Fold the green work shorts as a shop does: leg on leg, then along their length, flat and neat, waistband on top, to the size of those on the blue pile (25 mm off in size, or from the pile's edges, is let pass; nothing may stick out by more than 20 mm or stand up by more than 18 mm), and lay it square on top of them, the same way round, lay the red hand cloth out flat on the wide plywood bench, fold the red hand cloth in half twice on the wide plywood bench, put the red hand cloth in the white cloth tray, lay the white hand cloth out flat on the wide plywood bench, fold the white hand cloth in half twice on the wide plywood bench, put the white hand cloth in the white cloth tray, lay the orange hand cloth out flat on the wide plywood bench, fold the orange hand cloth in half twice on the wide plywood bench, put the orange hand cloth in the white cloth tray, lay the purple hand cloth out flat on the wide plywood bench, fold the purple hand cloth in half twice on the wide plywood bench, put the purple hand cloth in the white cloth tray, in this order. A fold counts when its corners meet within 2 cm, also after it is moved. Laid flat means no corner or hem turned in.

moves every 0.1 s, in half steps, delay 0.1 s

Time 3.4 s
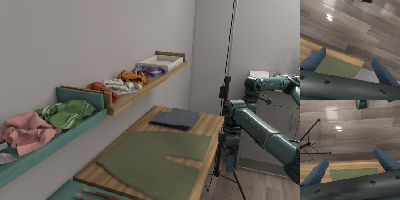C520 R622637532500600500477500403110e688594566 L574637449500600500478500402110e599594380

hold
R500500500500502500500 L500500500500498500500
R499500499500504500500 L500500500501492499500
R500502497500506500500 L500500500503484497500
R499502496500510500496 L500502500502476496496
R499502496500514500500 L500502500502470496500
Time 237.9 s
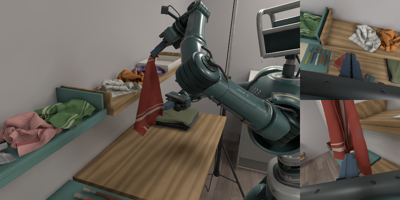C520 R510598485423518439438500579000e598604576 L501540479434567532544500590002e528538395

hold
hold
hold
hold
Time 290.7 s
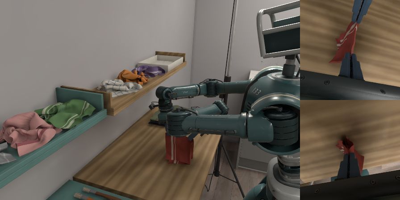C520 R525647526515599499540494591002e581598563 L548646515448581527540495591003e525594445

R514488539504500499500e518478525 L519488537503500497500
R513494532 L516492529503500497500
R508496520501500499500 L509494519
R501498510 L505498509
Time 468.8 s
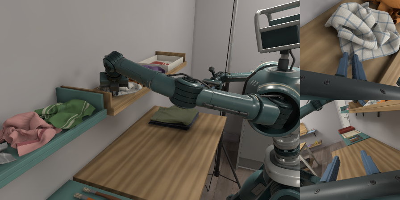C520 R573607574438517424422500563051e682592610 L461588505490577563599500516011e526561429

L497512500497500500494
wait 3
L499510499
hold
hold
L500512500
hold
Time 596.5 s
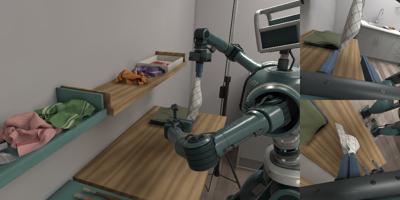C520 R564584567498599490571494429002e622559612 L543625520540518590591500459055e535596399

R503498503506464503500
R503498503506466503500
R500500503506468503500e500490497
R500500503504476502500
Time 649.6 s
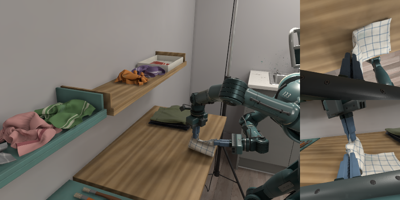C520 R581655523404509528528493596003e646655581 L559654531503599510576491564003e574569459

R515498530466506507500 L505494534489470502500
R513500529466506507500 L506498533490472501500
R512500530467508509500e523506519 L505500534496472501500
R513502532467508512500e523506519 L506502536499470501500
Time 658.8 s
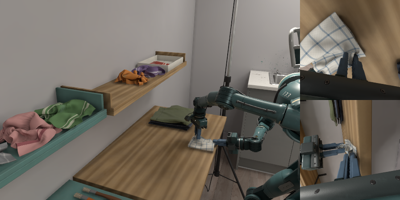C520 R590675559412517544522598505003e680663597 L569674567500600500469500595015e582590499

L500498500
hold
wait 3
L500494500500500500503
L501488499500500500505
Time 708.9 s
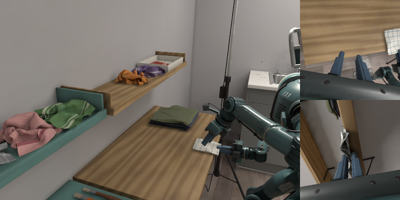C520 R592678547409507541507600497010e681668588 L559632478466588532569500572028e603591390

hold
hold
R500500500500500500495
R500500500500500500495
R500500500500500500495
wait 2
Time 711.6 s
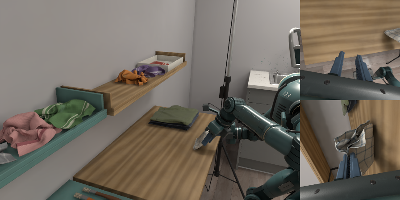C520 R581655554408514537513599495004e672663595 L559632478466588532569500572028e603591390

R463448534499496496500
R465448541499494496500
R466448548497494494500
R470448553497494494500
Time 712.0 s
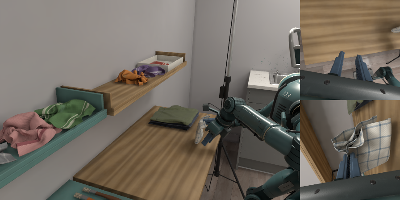C520 R573643562408519533518598494004e666657601 L559632478466588532569500572028e603591390

R474450557497494494500
R478450559497494494500
R484450559499494496500e501452548
R491452558499494496500
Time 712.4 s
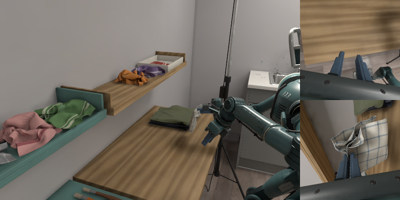C520 R567632574407524529522597493004e664648610 L559632478466588532569500572028e603591390

R498456559497496494500
R502458561497496494500
R505460564499496496500
R511460567499496496500
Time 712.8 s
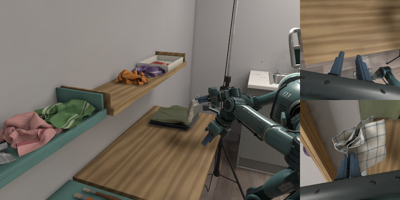C520 R566622587407528525526596493004e667638620 L559632478466588532569500572028e603591390

R512462568499496496500
R515462568499496496500
R518460568500496494500
R522460567500496494500
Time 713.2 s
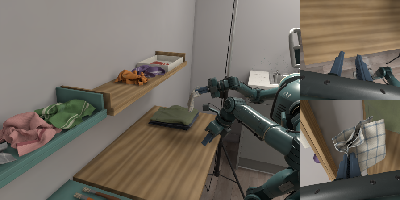C520 R569613602407531522530595493004e676629628 L559632478466588532569500572028e603591390

R525462564499496496500
R526460563499498496500
R528460562497500494500
R529460560497500494500
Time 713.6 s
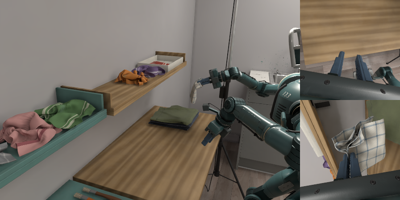C520 R574604617408534519534594493004e686619633 L559632478466588532569500572028e603591390

R528462562500500494500
R528460562500500494500
R528456559499500496500
R526454555499502496500
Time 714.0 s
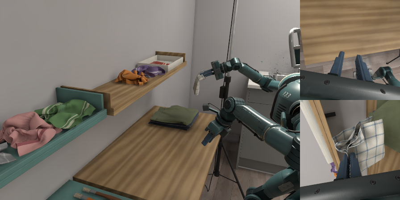C520 R580595631410538519538592492004e693612635 L559632478466588532569500572028e603591390

R527452552499502493500
R527448546499504493500
R526448539499504493500
R520460528499504496500
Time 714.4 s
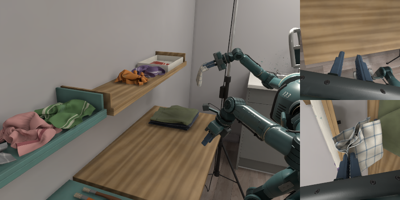C520 R587584642412542520541591490004e695607636 L559632478466588532569500572028e603591390

R512476516500502497500
R505488509500502497500
hold
hold
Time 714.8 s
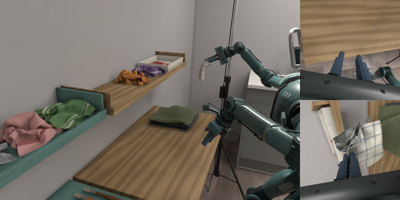C520 R590578646413545521544589489004e693604636 L559632478466588532569500572028e603591390

hold
hold
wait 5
R500496500 L500496500
R500486500e503484500 L500486500e501484499
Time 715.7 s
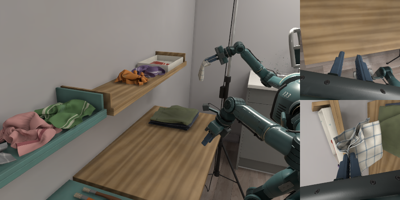C520 R590578646413545522544589489004e692604636 L559632478466588532569500572028e603591390

R500474500e506470500 L500474500e501470499
R501462499e503462500 L500464500e500462500
R500454500e494460500 L500454500e500460500
R500452500e494460500 L500452500e500460500
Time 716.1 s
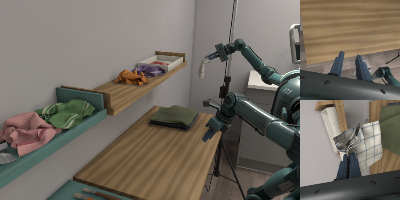C520 R590573646413545522544589489004e693599636 L559626478466588533569500572028e603585390

R500458500e497462500 L500458500e500462500
R500464500e500464500 L500464500e500464500
R500468500e501468499 L500468500e500466500
R500462500e500462500 L500462500e500462500
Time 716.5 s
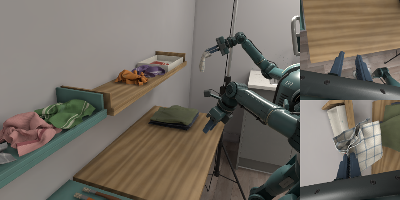C520 R590563646413545522544589489004e692590636 L559617478466588532569500572028e603577390

R499462499e500460500 L500460500e501460499
R500466500e501466499 L500464500e501464499
R500466500e503466500 L500466500e500464500
R500462500e501462499 L500464500e501462499
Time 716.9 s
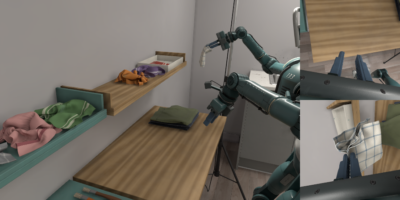C520 R590555646413545522544589489004e692582636 L559608478466588533569500572028e603569390

R500460500e500460500 L500460500e500460500
R500462500e501462499 L500462500e500462500
R500462500e503460500 L500462500e500460500
R500466500e506460500 L500466500e501460499
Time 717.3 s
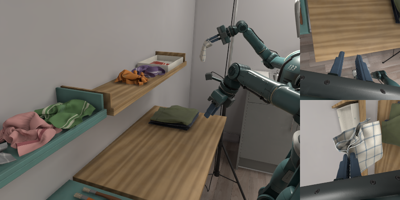C520 R590546646413545522544589489004e692573636 L559600478466588533569500572028e603560390

R500474500e508468500 L500474500e501466499
R500488500 Le500484500
L500498500
R500500500
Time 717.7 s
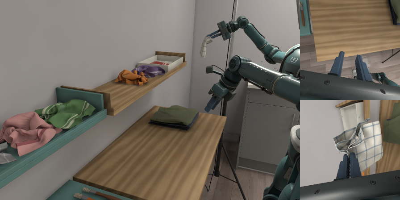C520 R590541646413545522544589489004e693566636 L559595478466588532569500572028e603553390

hold
hold
hold
hold
B507499500
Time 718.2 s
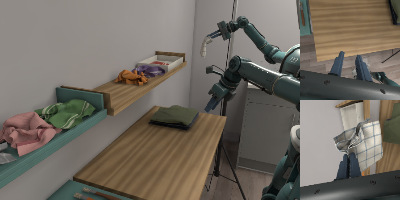C520 R590541646413545522544589489004e693566636 L559595478466588532569500572028e603553390

B520497501
B535495501
B547494502
B552493502
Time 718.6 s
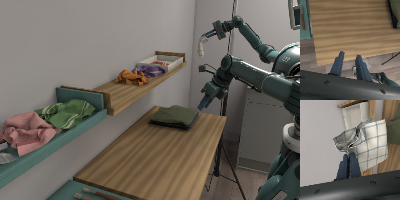C520 R581540652413545522544589489004e686566641 L550594483466588532569500572028e597553394

B549493502
B541494501
B528496501
B512498500
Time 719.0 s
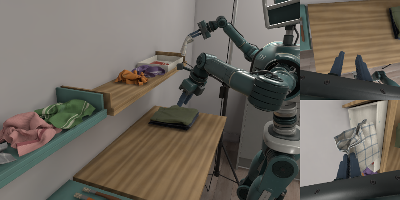C520 R561541663413545521544589489004e667566652 L532595494466588532569500573028e579553405

hold
hold
hold
hold
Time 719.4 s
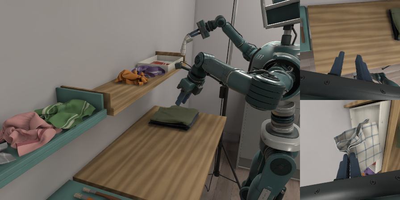C520 R561540663413545521544589489004e664566654 L532594494466588532569500573028e576553407

hold
hold
hold
hold
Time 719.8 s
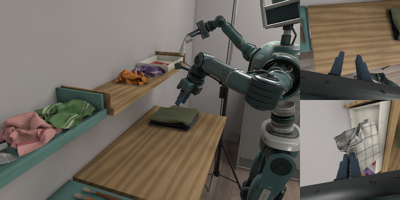C520 R561541663413545521544589489004e664566654 L531595494466588532569500573028e576553407

hold
hold
hold
hold
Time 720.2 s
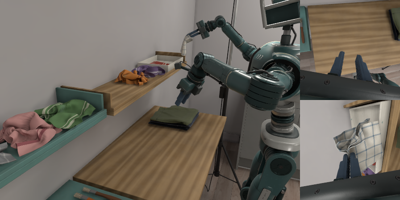C520 R561541663413545521544589489004e664566654 L531595494466588532569500573028e576553407

hold
hold
hold
R490500507500502500500
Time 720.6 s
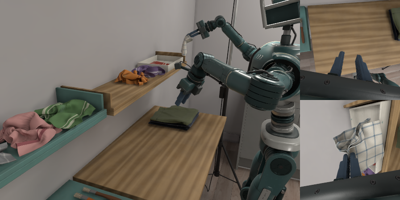C520 R561541663413545521544589489004e664566654 L531595494466588532569500573028e576553407

R478500515
R461502526500506500500
R445504535500510500500
R438504539501510501500
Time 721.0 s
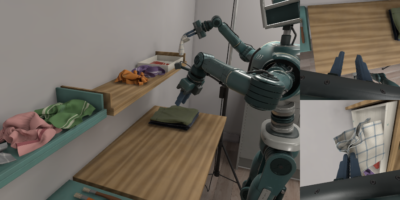C520 R554541668414545524543589488004e659567654 L531595494466588532569500573028e576553407

R437504538501510501500
R439506535501510501500
R440508532500510503500
R435514530500510503500
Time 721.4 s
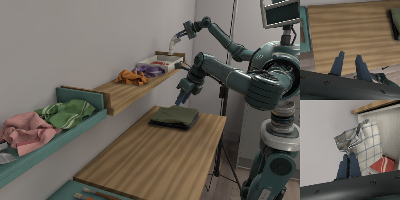C520 R541542676415544530542590485004e645566652 L531595494466588532569500573028e576553407

R434518529503510503500
R440522526503510503500
R444526525501510504500
R451530521500508503500
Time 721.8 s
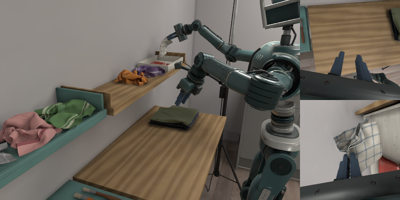C520 R527546682417542537539591483004e633566647 L531595494466588532569500573028e576553407

R460530518501508501500
R467532514
R473536512
R481536509500502500500
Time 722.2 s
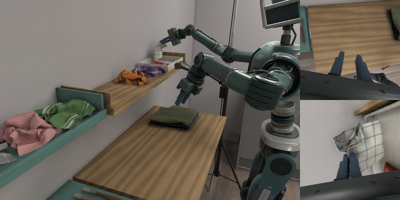C520 R518553686418541540537591482004e626567644 L531595494466588532569500573028e576553407

R489532505
R501524499499502499500
R517520492497502494500
R530514488496500493500
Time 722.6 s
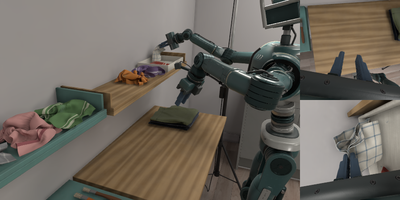C520 R516560686419542541537591481004e625569643 L531595494466588532569500573028e576553407

R533512486496500493500
R533512486496500493500
R530512485495498491500
R529512487495496491500
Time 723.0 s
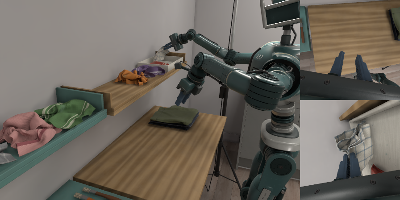C520 R524563683422547540542588479004e631572645 L531595494466588532569500573028e576553407

R527510488496498493500
R520508492496498493500
R513504496
hold
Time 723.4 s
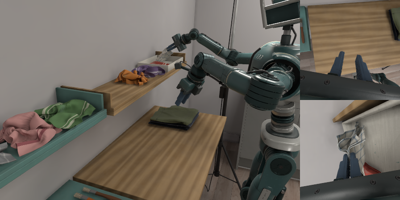C520 R529565681424553537547585477004e635572647 L531595494466588532569500573028e576553407

R501502499
hold
hold
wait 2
R503502497499500496500
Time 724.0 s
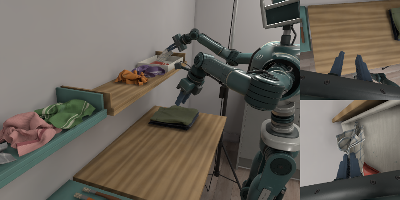C520 R529565681424553537547585477004e636572648 L531595494466588532569500573028e576553407

R509506495497500494500
R517514492496498490500
R524522491493498484500
R526526490492498483500
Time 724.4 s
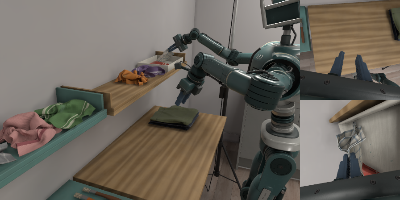C520 R531566680426557536551582476004e636572648 L531595494466588532569500573028e576553407

R524528488492498483500
R523532489491498481500
R519534491491498481500
R516534493492498483500
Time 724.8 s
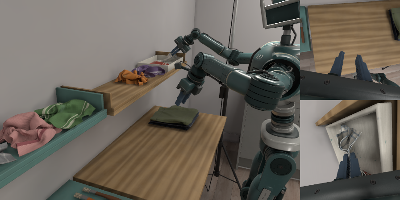C520 R537573677434568531562573472004e638572648 L531595494466588532569500573028e576553407

R513532493493498484500
R511530495493498487500
R509526495495500489500
R506518497496500490500
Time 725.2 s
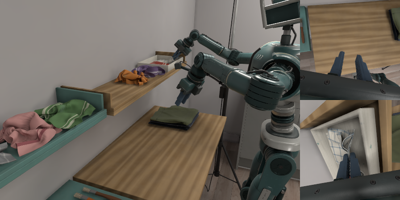C520 R540580676441577526570564469004e637572648 L531595494466588532569500573028e576553407

R501510499497500494500
R500506500
hold
hold
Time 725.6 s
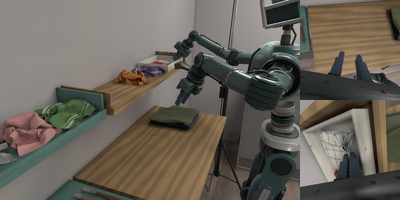C520 R540583676445580525573560467004e636572648 L531595494466588532569500573028e576553407

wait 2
R500498500
R499498501500500500510
R499498501500500500506
R497498500499500499504
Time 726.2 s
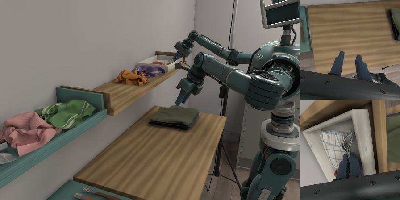C520 R540583676445580525573560467009e636572648 L531595494466588532569500573028e576553407

R497498500
R499498501500500500500
R499498501
hold
hold
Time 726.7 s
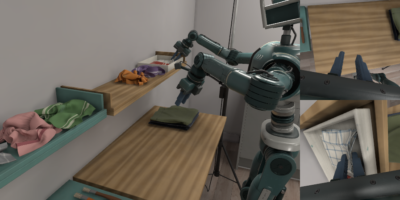C520 R540582676445580524573560467013e635572648 L531595494466588532569500573028e576553407

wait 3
R501496499
R506490497
R510484496
R514478495
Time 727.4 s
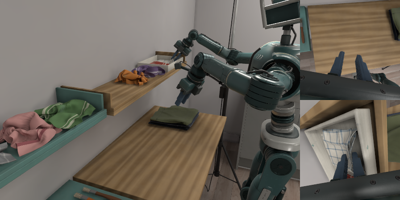C520 R541581676445580525573560467013e635571648 L531595494466588532569500573028e576553407

R517474492500500500504
R523470487e517484509
R527466483500500500503
R533462480
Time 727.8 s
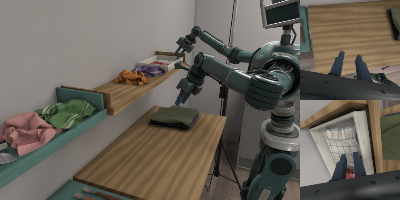C520 R545575673445580525573560467020e638569649 L531594495466588532569500573028e576553407

R535458473
R529466475
R520478484
R509490495
